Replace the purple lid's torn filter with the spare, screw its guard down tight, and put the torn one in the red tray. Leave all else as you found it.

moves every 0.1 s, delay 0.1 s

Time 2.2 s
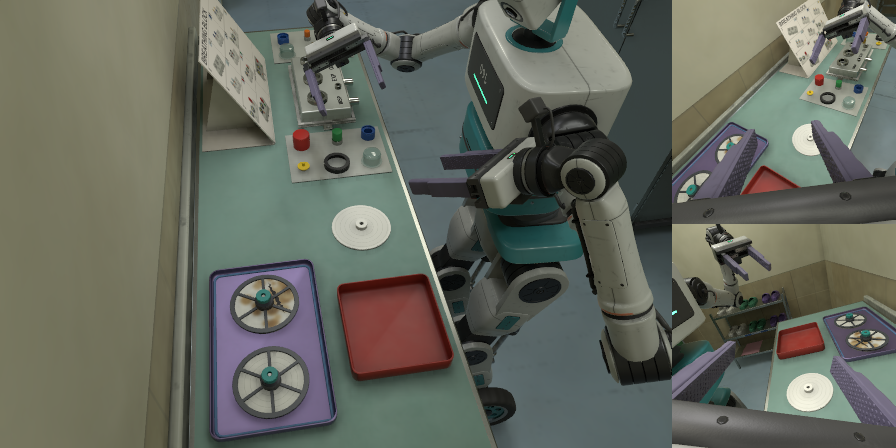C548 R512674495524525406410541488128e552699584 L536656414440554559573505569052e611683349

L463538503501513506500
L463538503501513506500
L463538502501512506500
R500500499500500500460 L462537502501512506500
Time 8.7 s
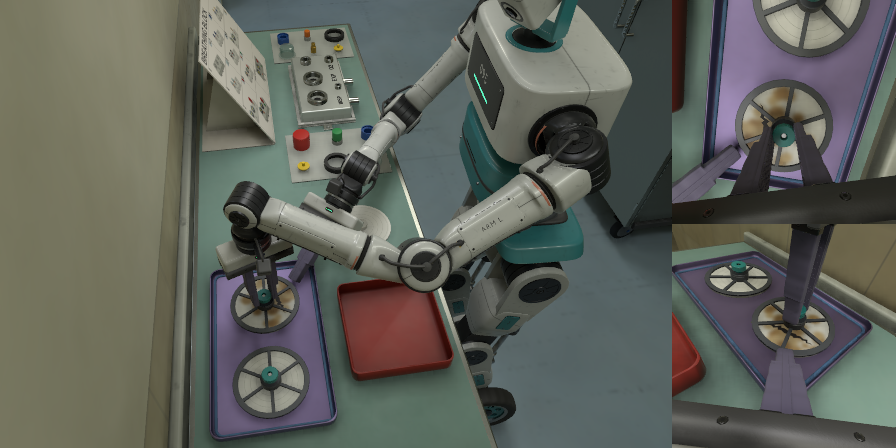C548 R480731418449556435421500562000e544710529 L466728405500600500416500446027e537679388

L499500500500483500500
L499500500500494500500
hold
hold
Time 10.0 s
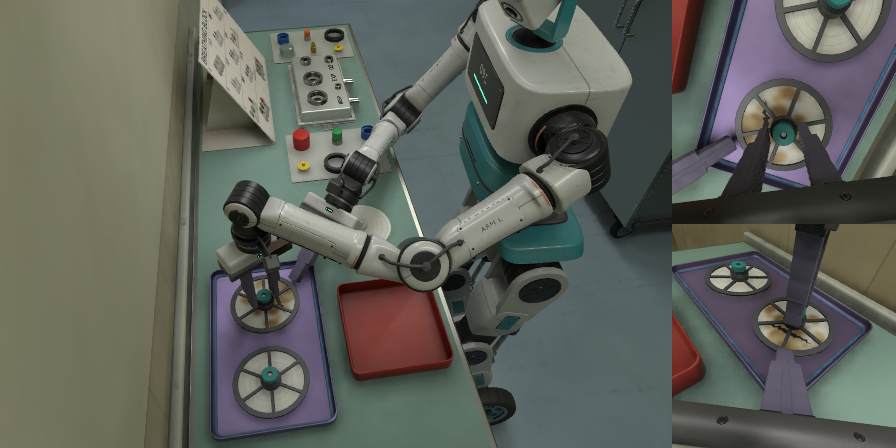C548 R480731418449556435421500562000e544710529 L466728405500600500411500454038e537678387

L500500499500552500500
L500500500500553500500
L500500500500553500500
L500500500501553500500
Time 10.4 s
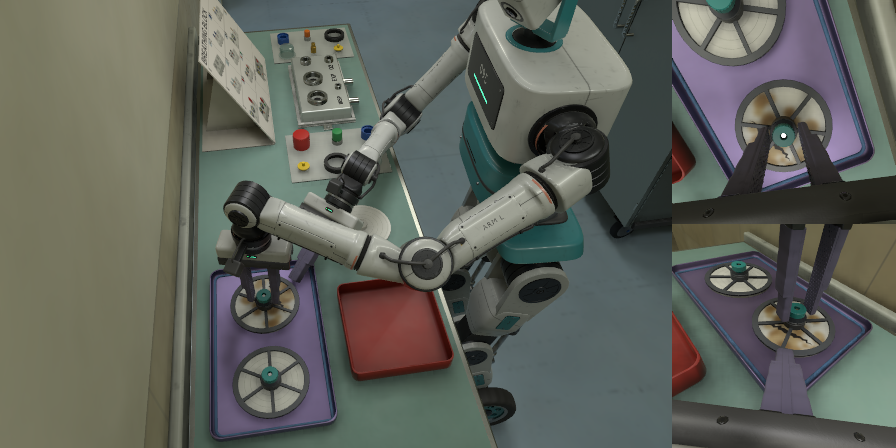C548 R480731418449556435421500562000e544710529 L466728405500600500405500531038e537675385

L500500500501553500500e500497498
L500501500500553500500
L500501500500553500500
L499500499500553500500
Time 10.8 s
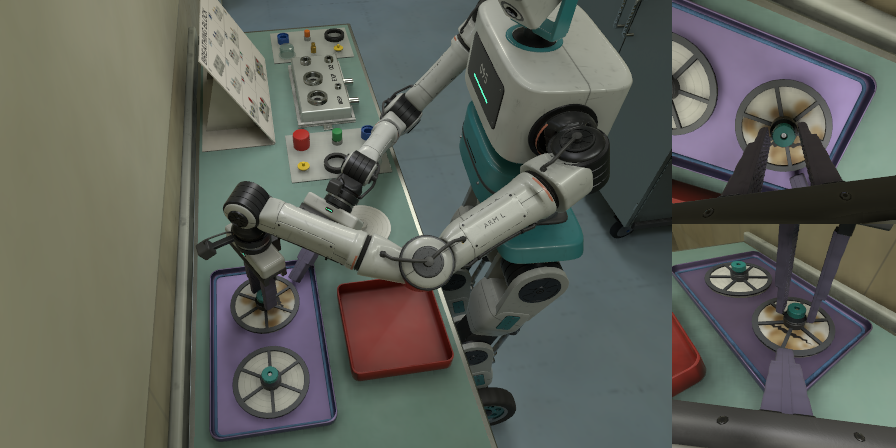C548 R480731418449556435422500562000e544710529 L466728405500600500448500585038e537674384

L499500500500553500500
L500500500500553500500
L500500500500553500500
L499500500500553500500
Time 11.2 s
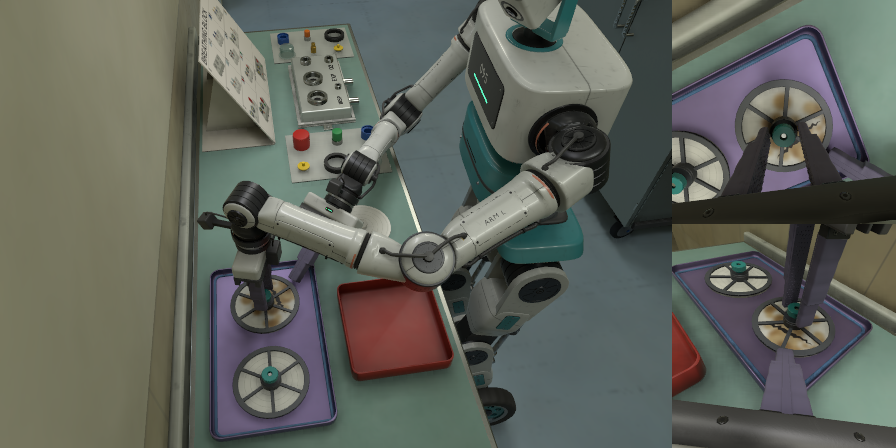C548 R480731418449556435421500562000e544710529 L466728405500600500535500594038e537670382

L500500500501553500500
L500500500501553500500
L500500500500553500500
L500500500500553500500e499499500
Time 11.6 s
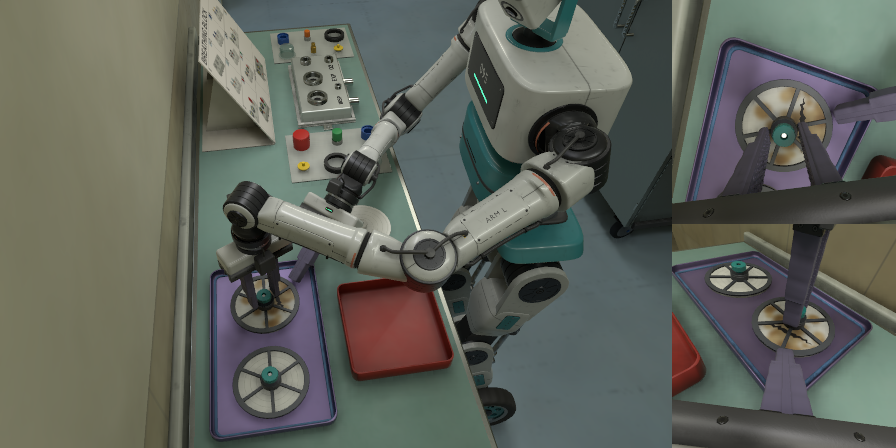C548 R480731418449556435421500562000e544710529 L466728405500600500587500549038e537669381

L500501500500553500500
L500501500500553500500
L500500500500553500500
L499500500500553500500
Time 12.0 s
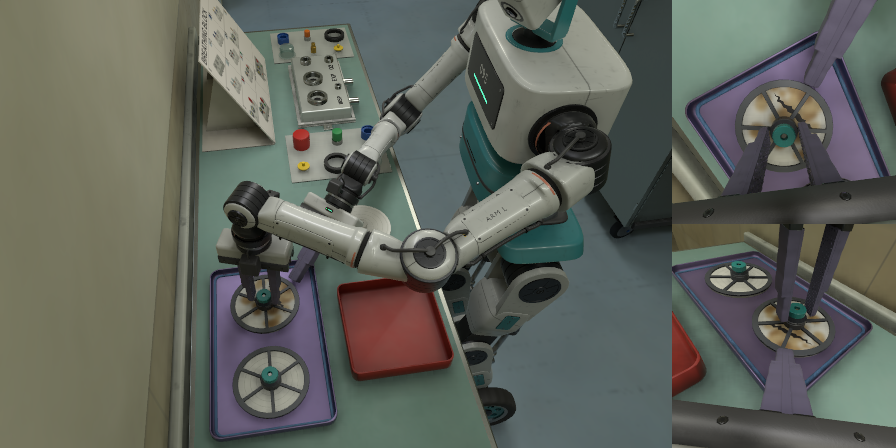C548 R480731418449556435421500562000e544710529 L466728405500600500593500462038e537667380

L499500500500553500500
L500500499500547500500
L500500499500537500500
L500500500500524500500
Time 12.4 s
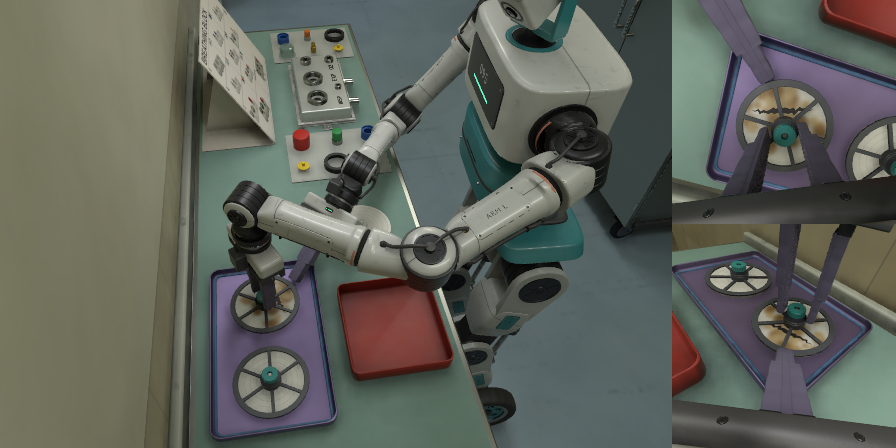C548 R480731418449556435421500562000e544710529 L466728405500600500543500410038e537665380

L500500500500510500500
L500500500500502500500
hold
L499500500500500500480
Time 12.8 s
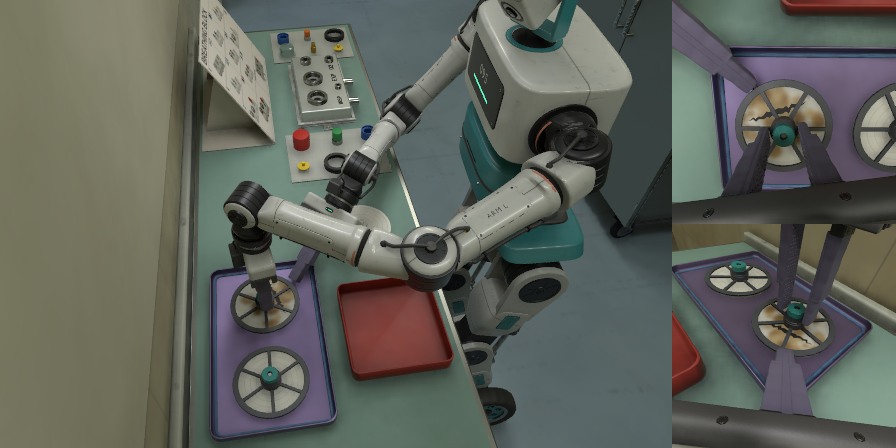C548 R480731418449556435421500562000e544710529 L466728405500600500529500404038e537665380

hold
hold
L500501500
hold
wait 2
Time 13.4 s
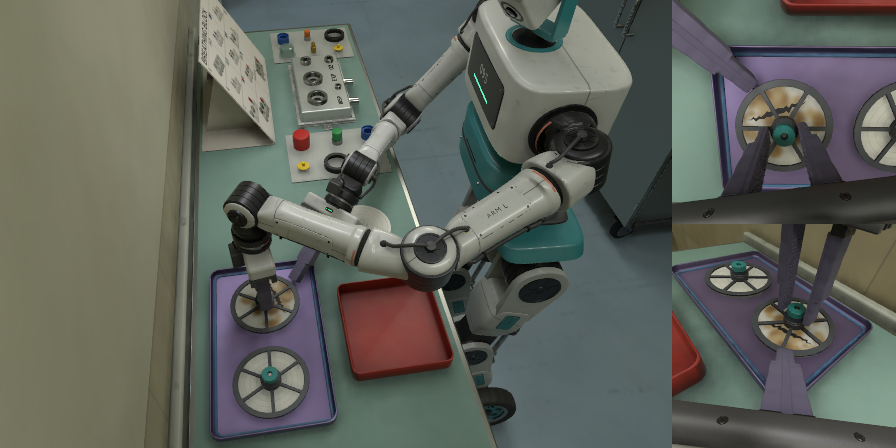C548 R480731418449556435421500562000e544710529 L466728405500600500529500404028e537665380

hold
L500500500500493500500
L500500500500480500500
L500500500500466500500
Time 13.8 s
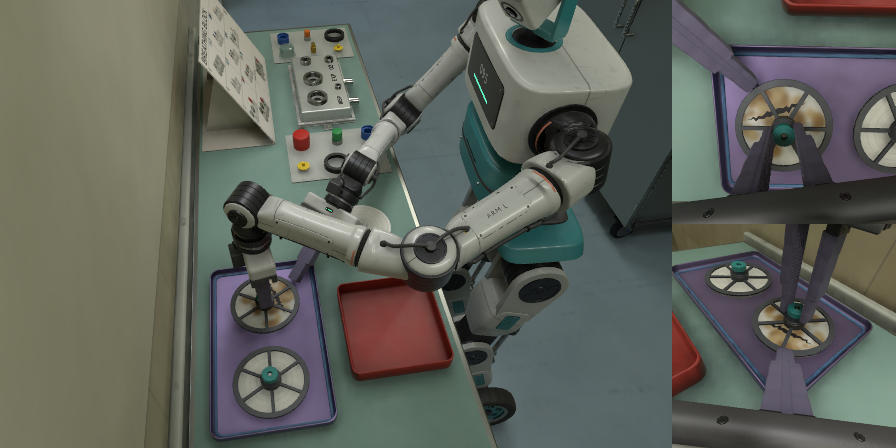C548 R480731418449556435421500562000e544710529 L466728405500600500537500407027e537665380

L500500500500455500500
L500500500500449500500
L500500500500447500500e500508503
L500500500500447500500
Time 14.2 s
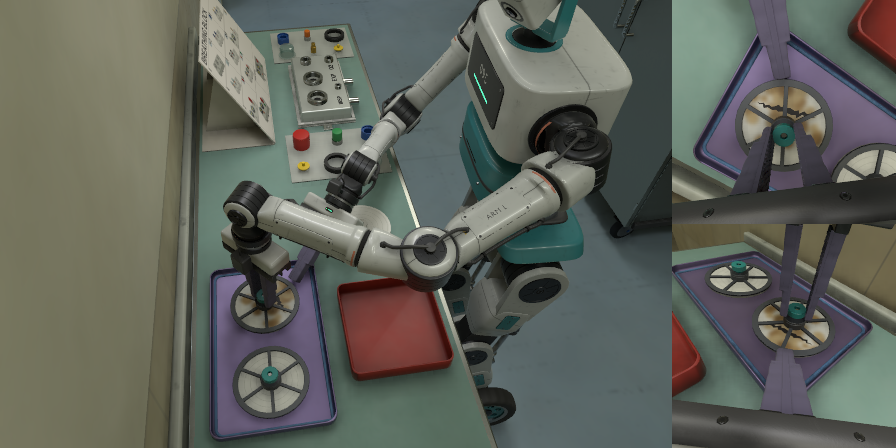C548 R480731418449556435421500562000e544710529 L466728405500600500588500452027e537667381

L500500500500447500500
L500500500500447500500
L499500500500447500500
L499500500500447500500
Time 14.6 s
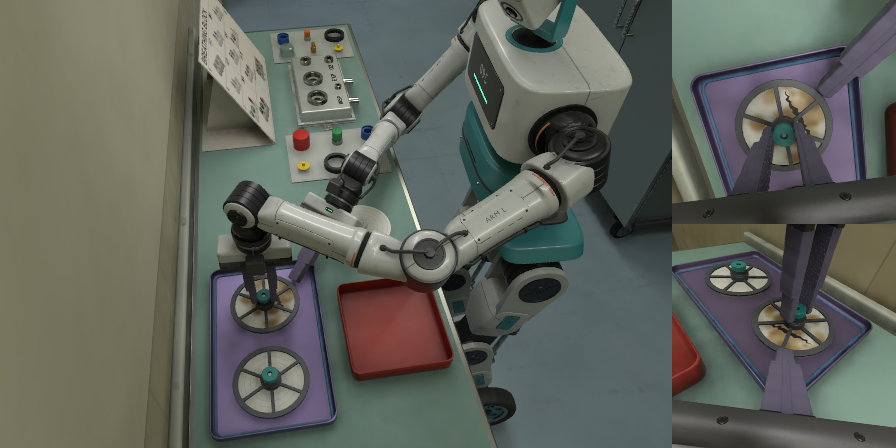C548 R480731418449556435421500562000e544710529 L466728405500600500596500529027e537669382

L499500500500447500500
L499500500500446500500
L499500500500446500500
L499500500500447500500
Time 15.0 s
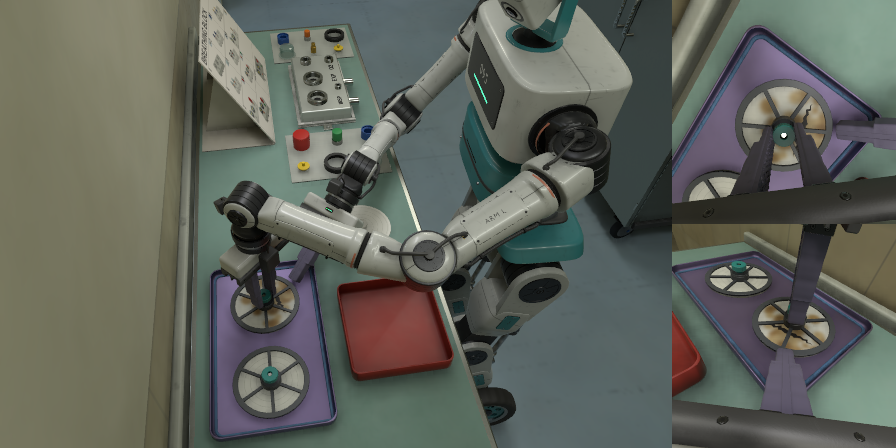C548 R480731418449556435421500562000e544710529 L466728405501600500545500589027e537671382

L499500500500447500500
L499500500500447500500
L499500500500447500500e501508504
L499500500500447500500
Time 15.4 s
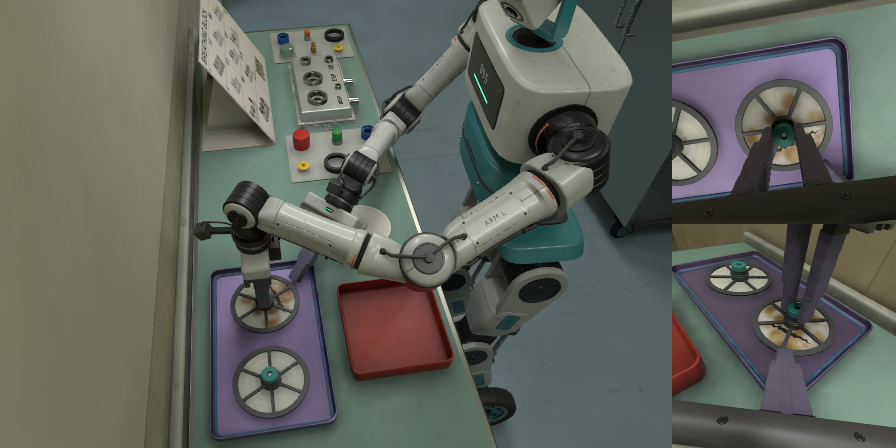C548 R480731418449556435421500562000e544710529 L466728405500600500467500594027e537673384

L499500500500447500500
L499500500500447500500
L500500500500447500500
L500500500500447500500
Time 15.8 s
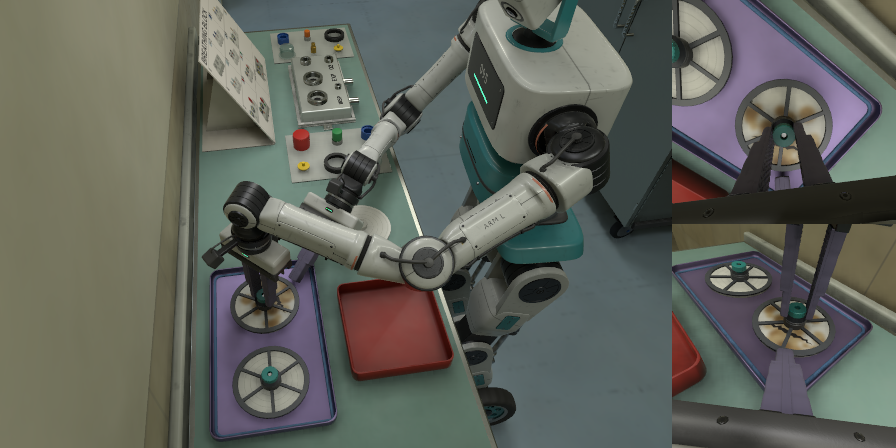C548 R480731418449556435421500562000e544710529 L466728405500600500409500542027e537675385

L500500500500447499500
L500500500500447499500
L500500500500447499500
L500500500500452499500e499507508
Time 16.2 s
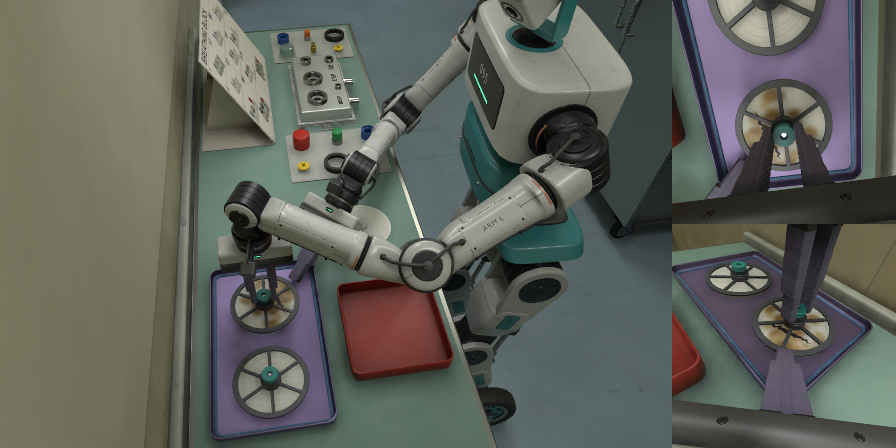C548 R480731418449556435421500562000e544710529 L466728405500600500407500464027e537678386

L500500500500462499500
L500500500500476499500
L500500500500490500500
hold
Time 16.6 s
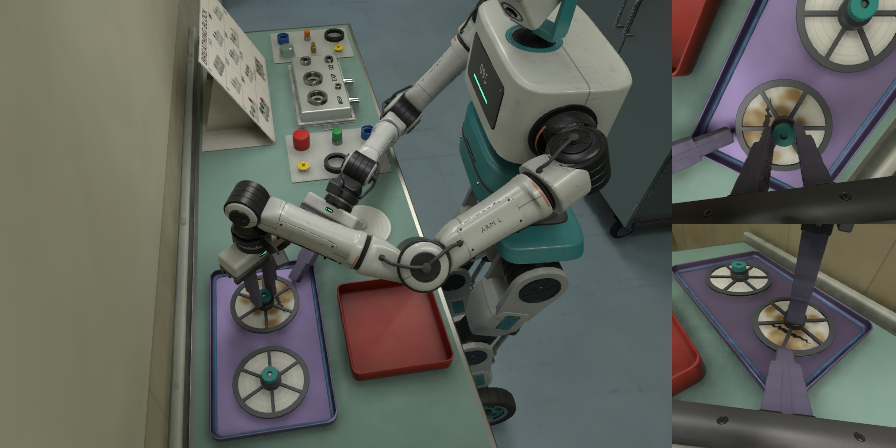C548 R480731418449556435421500562000e544710529 L466728405500600500434500425027e537679388

hold
L500500500500500500511
hold
hold
hold
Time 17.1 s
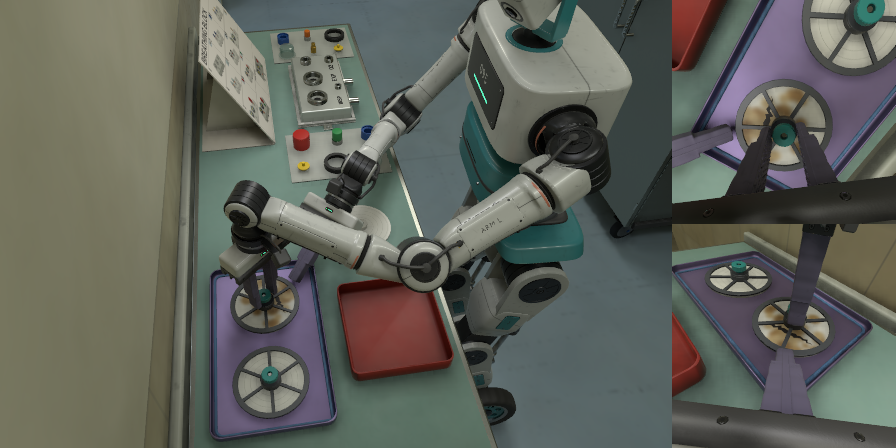C548 R480731418449556435421500562000e544710529 L466728405500600500435500424038e537679388

L500500500500502500500
L500500500500514500500
L499500499500528500500
L499500499500540500500
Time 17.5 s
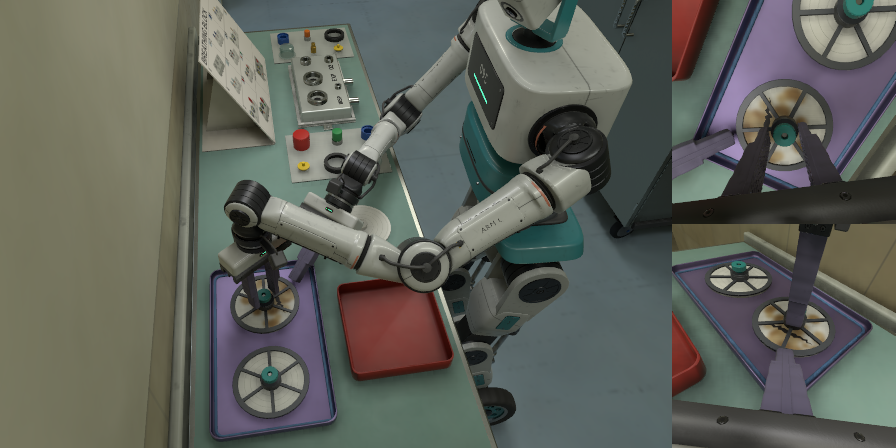C548 R480731418449556435421500562000e544710529 L466728405500600500424500435038e537679388

L500501500500548500500
L500501500500552500500
L500500500500553500500
L500500500500553500500
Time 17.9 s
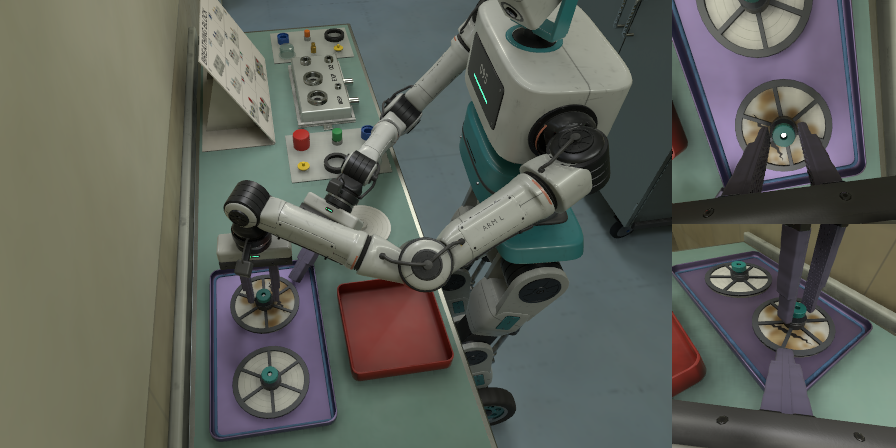C548 R480731418449556435421500562000e544710529 L466728405500600500400500502038e537676386

L500500500500553500500
L499500500500553500500
L500500500500553500500
L500500500500553500500e500497498
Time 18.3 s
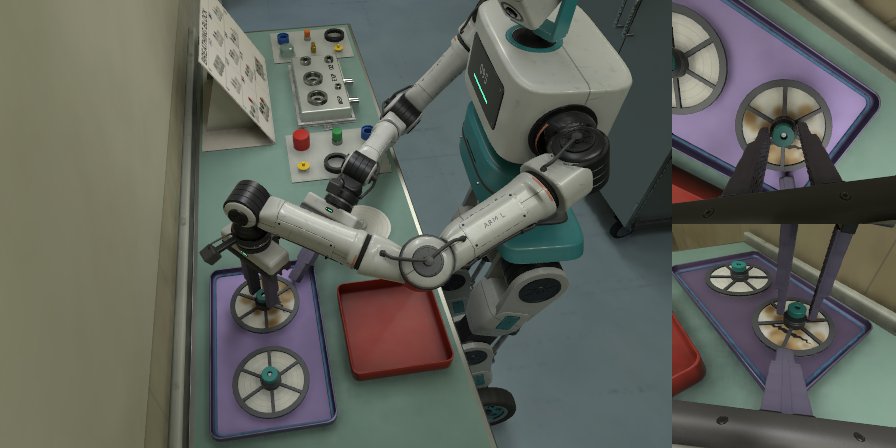C548 R480731418449556435421500562000e544710529 L466728405500600500432500573038e537673384

L499500500500553500500
L500501500501553500500
L500500500500553500500
L500500500500553500500
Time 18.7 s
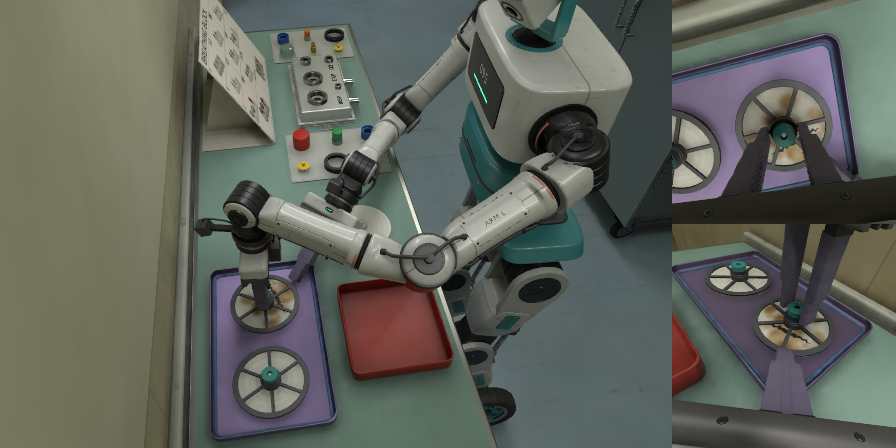C548 R480731418449556435421500562000e544710529 L466728405500600500505500600038e537672383

L499500500500553500500
L500501499500553500500
L500501499500553500500
L499500500500553500500
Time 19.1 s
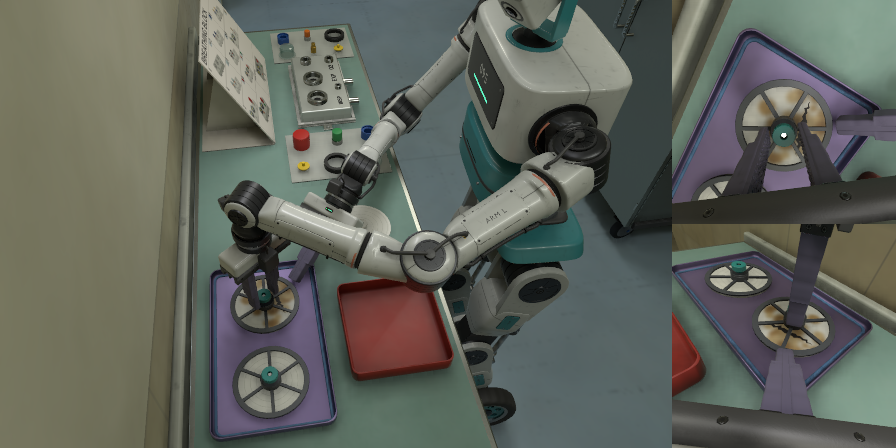C548 R480731418449556435421500562000e544710529 L466728405500600500582500558038e537669381

L500500501500553500500
L500500500500553500500e499499500
L500500500500553500500
L500501500500553499500
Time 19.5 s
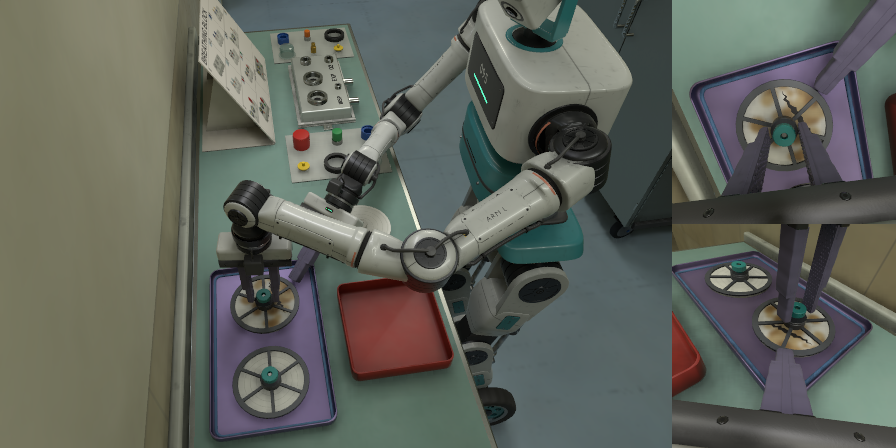C548 R480731418449556435421500562000e544710529 L466728405500600500598500481038e537668381

L500500500500553500500
L499500500500553500500
L500500499500551500500
L500500500500542500500
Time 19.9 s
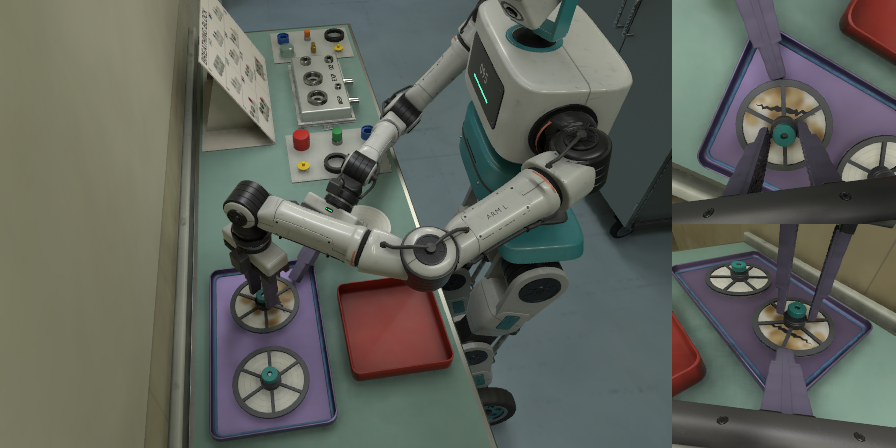C548 R480731418449556435421500562000e544710529 L466728405500600500556500417038e537666380

L500500500500531500500
L500500500500517500500
hold
L499500500500501500500
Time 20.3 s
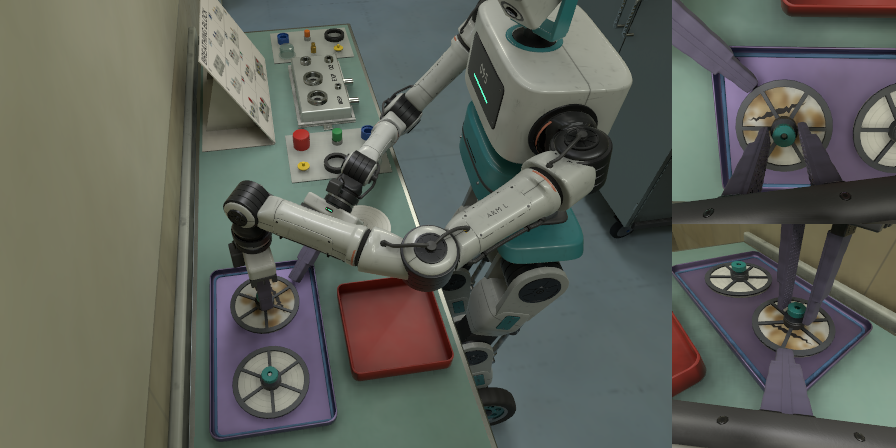C548 R480731418449556435421500562000e544710529 L466728405500600500529500404038e537665380

L499500500500500500480
hold
hold
hold
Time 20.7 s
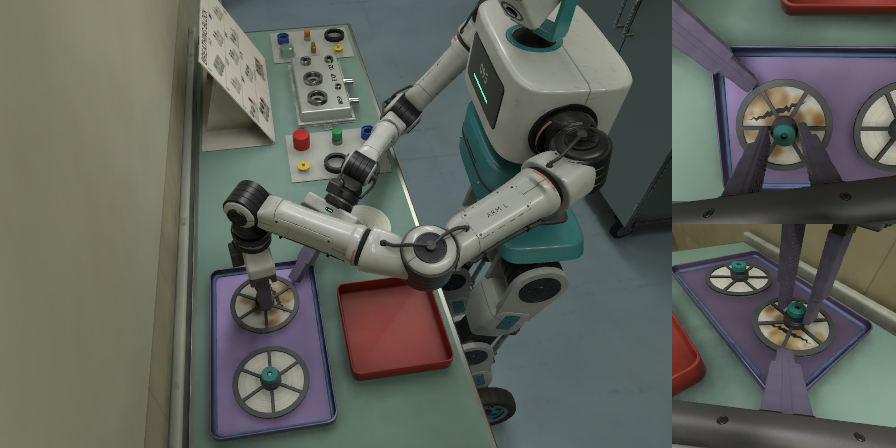C548 R480731418449556435421500562000e544710529 L466728405500600500529500404027e537665380

L500501500
hold
L500501500500498500500
L500501500500486500500
L500501500500473500500
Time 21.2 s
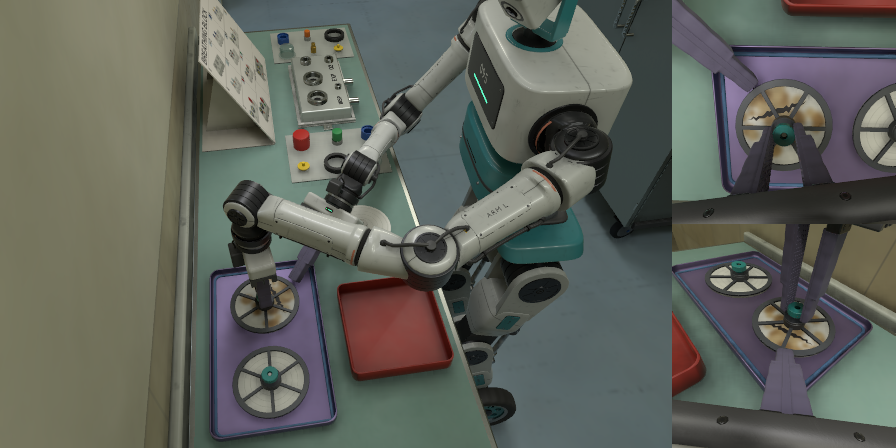C548 R480731418449556435421500562000e544710529 L466728405500600500538500407027e537665380

L500501500500460500500
L500501500500451500500
L500501500500448500500
L500501500500447500500e500506502
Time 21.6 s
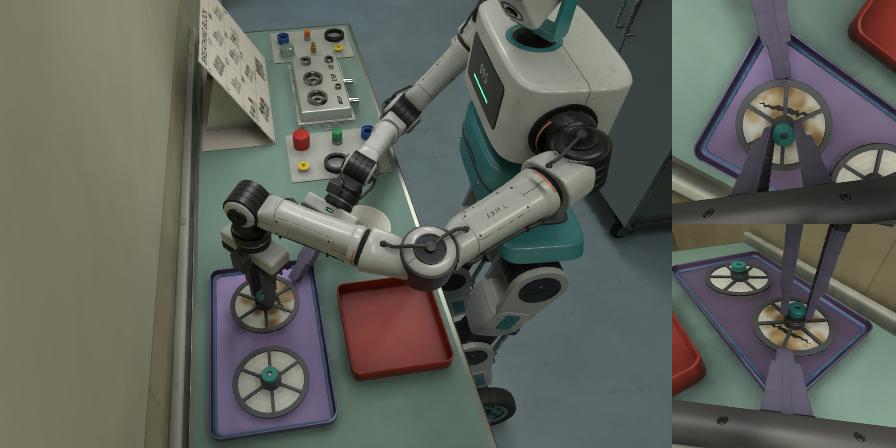C548 R480731418449556435421500562000e544710529 L466728405500600500582500443027e536666380

L500501500500447500500
L500501500500447500500
L500501500500447500500
L500501500500447500500
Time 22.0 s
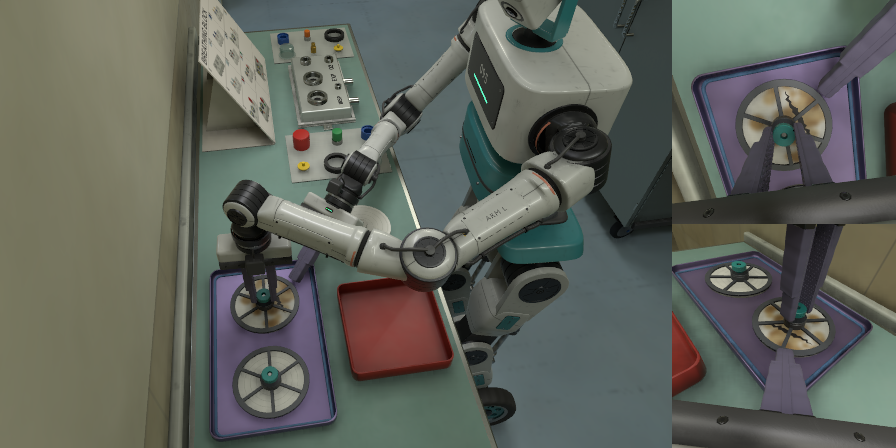C548 R480731418449556435421500562000e544710529 L466728405500600500598500520027e536668381

L500501500500447500500
L500501500500447500500
L500501500500447500500e500507503
L500501500500447500500
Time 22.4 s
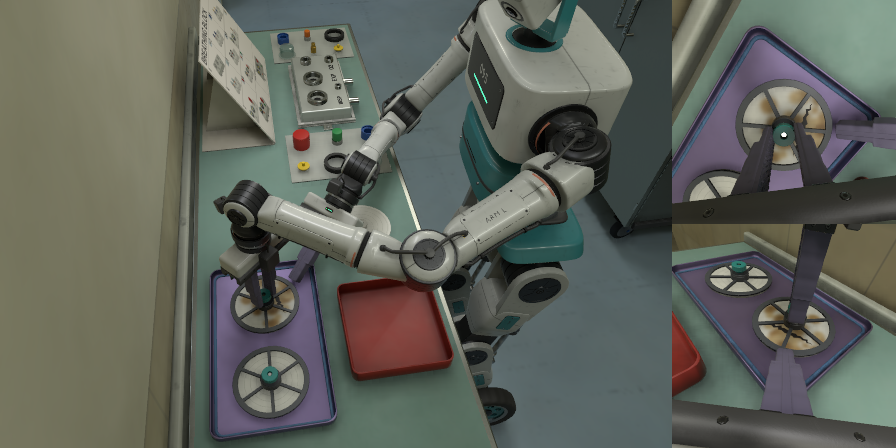C548 R480731418449556435421500562000e544710529 L466727405500600500545500589027e537670382

L499501500500447500500
L499501500500446500500
L499501500500446500500
L500501500500447500500
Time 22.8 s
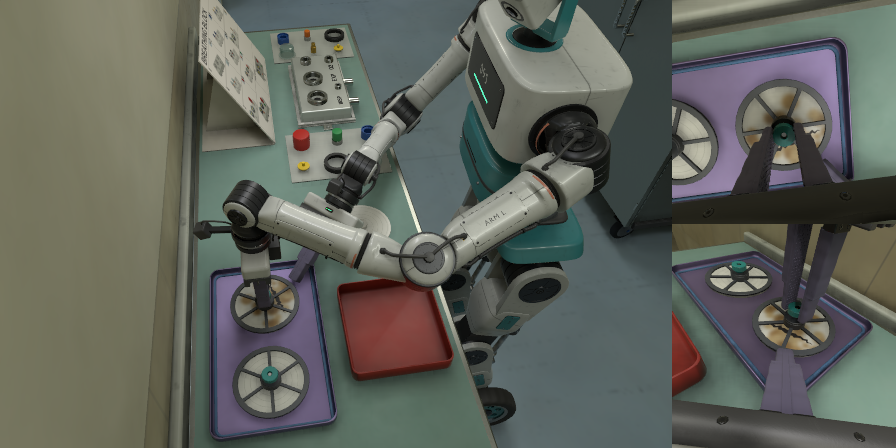C548 R480731418449556435421500562000e544710529 L466727405500600500476500597027e537671383

L500500500500447500500
L500500500500447500500e500509505
L499500500500447500500
L500500500500447500500
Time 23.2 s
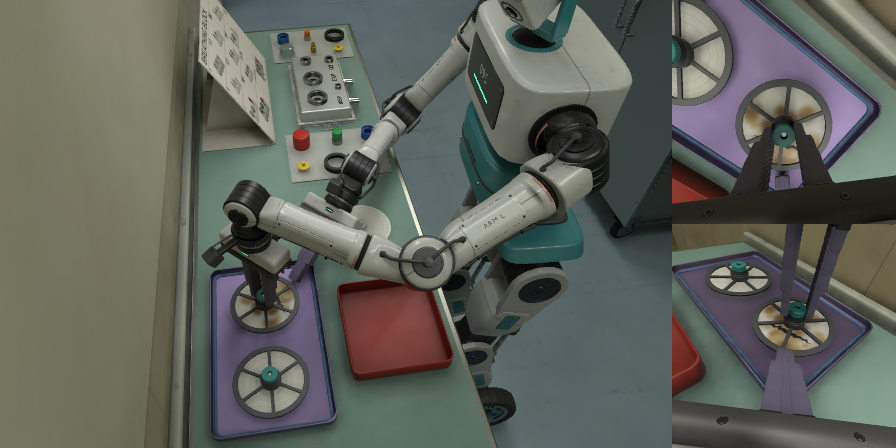C548 R480731418449556435421500562000e544710529 L466727405500600500409500542027e537675385

L500500500500447500500
L500500500500447500500
L500500500500447500500
L500500500500449500500
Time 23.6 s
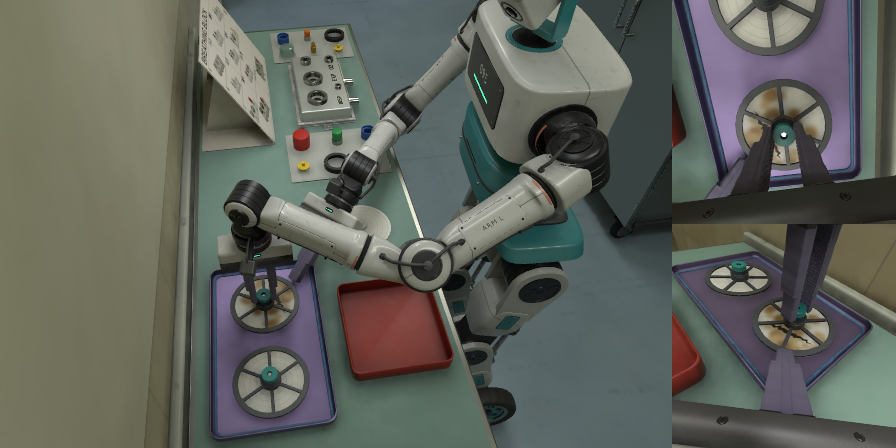C548 R480731418449556435421500562000e544710529 L466727405500600500404500473027e537677386

L500500500500457500500
L500501500500469499500
L500501500500483500500
hold
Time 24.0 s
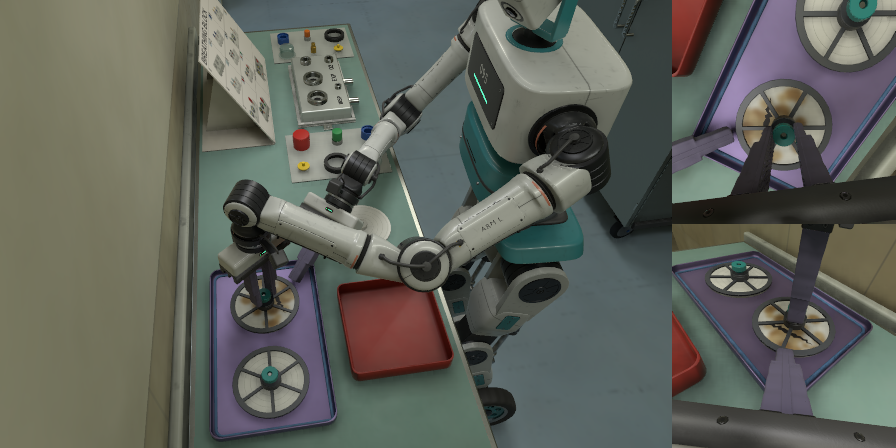C548 R480731418449556435421500562000e544710529 L466727405500600500434500425027e537679388

hold
hold
L500501500500500500511
hold
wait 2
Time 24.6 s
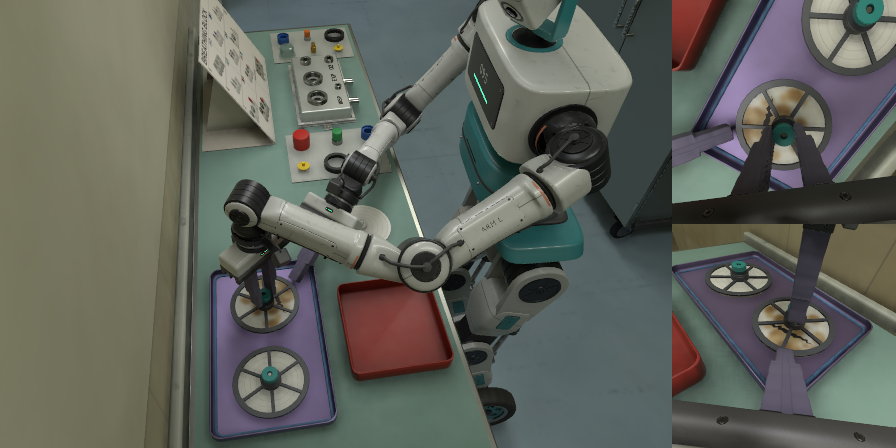C548 R480731418449556435421500562000e544710529 L466727405500600500435500424028e537679388

hold
hold
L499499499500507500500
L499500499500520500500
L500500500500534500500
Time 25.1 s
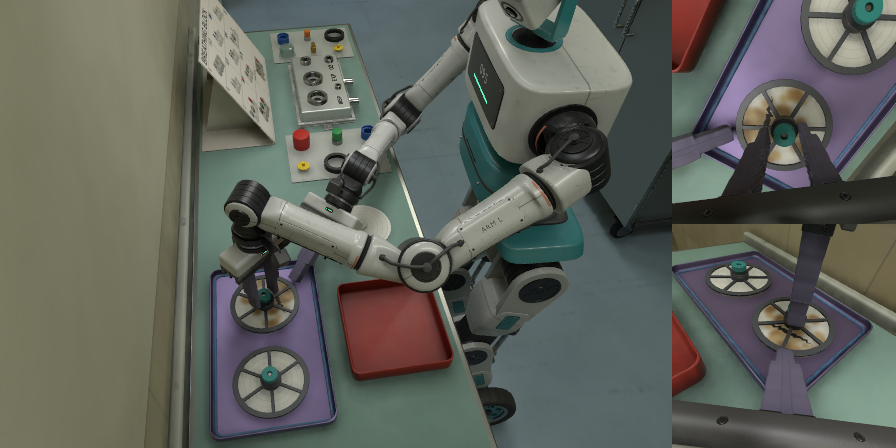C548 R480731418449556435421500562000e544710529 L466727405500600500431500427038e537678388

L500500500500545500500
L500500500500551500500
L500500500500553500500e500496497
L500500500500553500500
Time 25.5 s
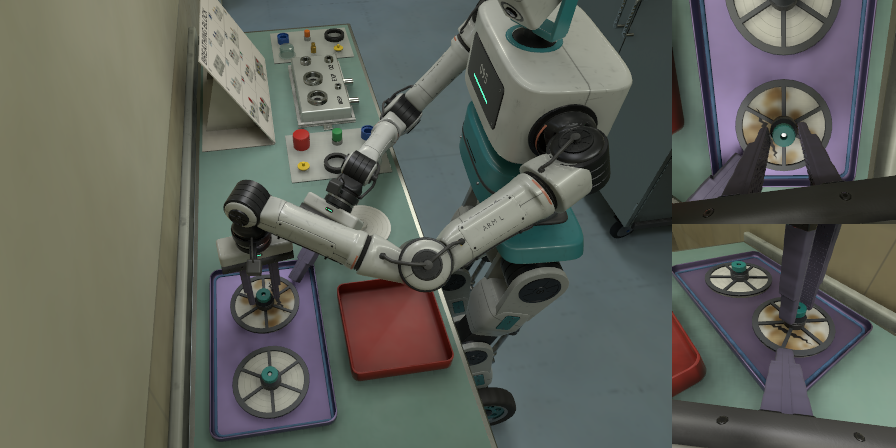C548 R480731418449556435421500562000e544710529 L466727405500600500402500481038e537676385

L499500500500553500500
L499500500500553500500
L500500500500553500500
L500501500500553500500
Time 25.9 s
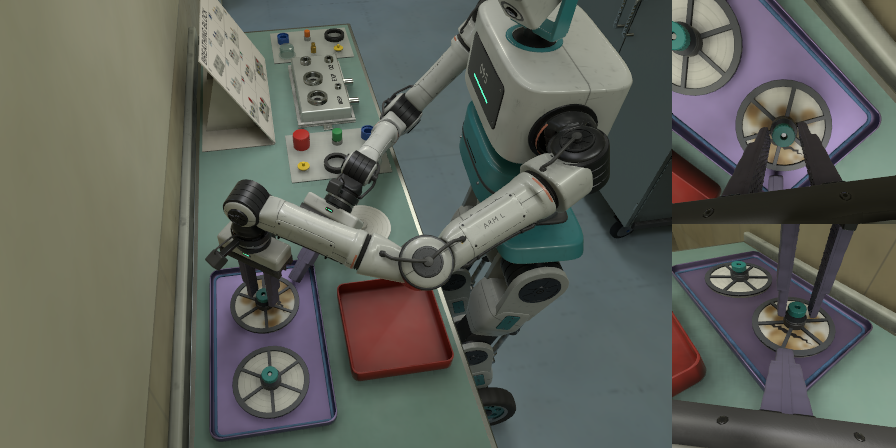C548 R480731418449556435421500562000e544710529 L466727405500600500425500566038e537673384

L500500500500553500500
L500500500500553500500
L500500500500553500500
L499500500501553500500e500498499
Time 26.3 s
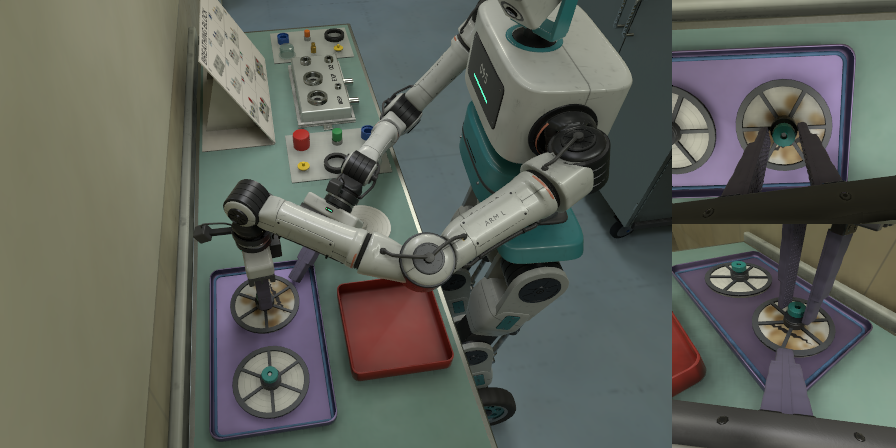C548 R480731418449556435421500562000e544710529 L466727405500600500485500599038e537671382

L499500500501553500500
L500501500500553500500
L500500499500553500500
L500500500500553500500
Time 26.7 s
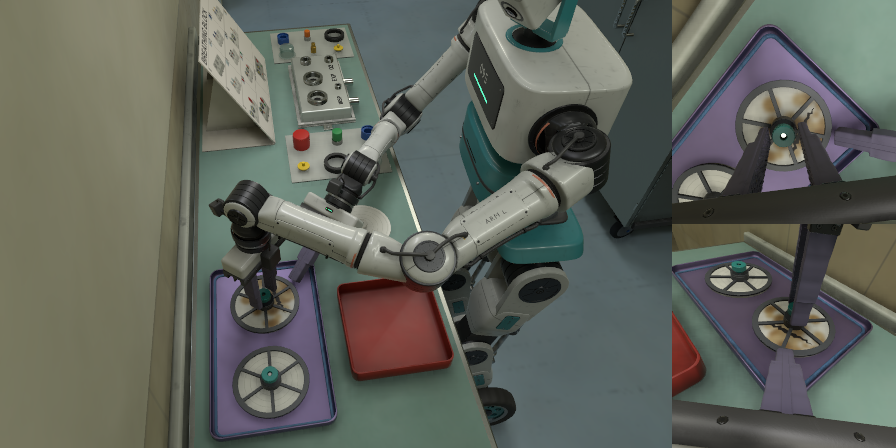C548 R480731418449556435421500562000e544710529 L466727405500600500568500573038e537669381

L500500500500553500500
L500501500500553500500
L500501500500553500500
L500500500500553500500
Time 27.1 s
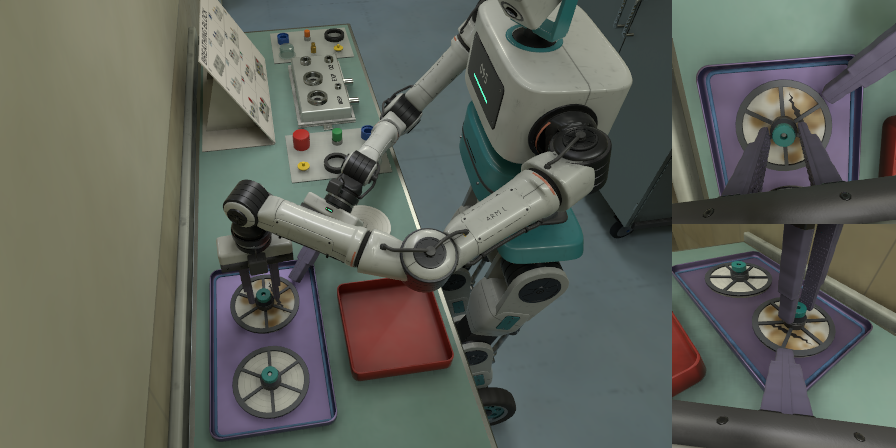C548 R480731418449556435421500562000e544710529 L466728405500600500600500502038e537667381

L499500500500553500500
L499500500500553500500
L500500500500553500500
L500500499500547500500
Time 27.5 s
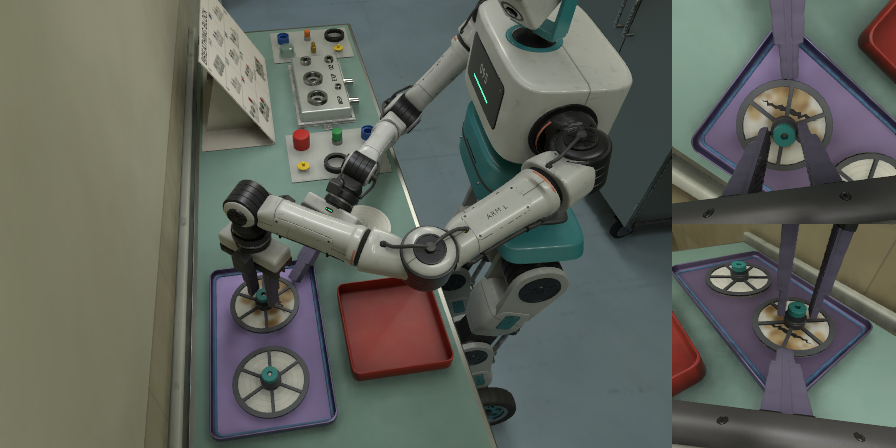C548 R480731418449556435421500562000e544710529 L466727405500600500571500429038e537665380

L500500499500537500500
L500500500500524500500
L500501500500511500500
hold
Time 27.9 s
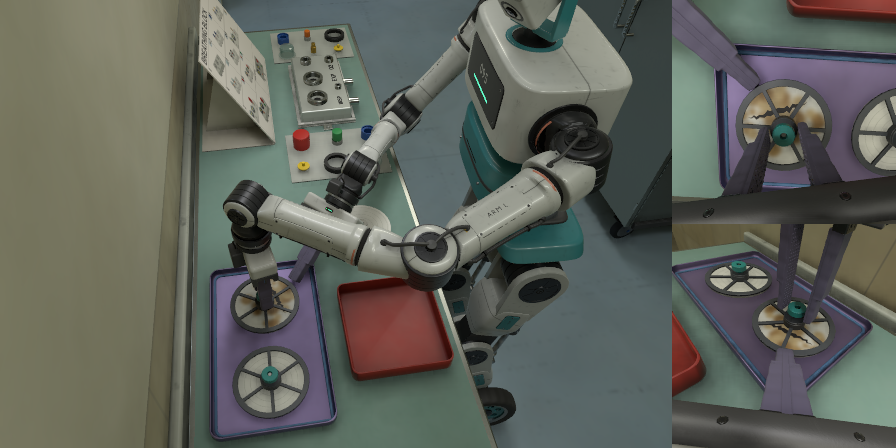C548 R480731418449556435421500562000e544710529 L466727405500600500531500405038e537664380

hold
L499500500500499500480
hold
hold
hold
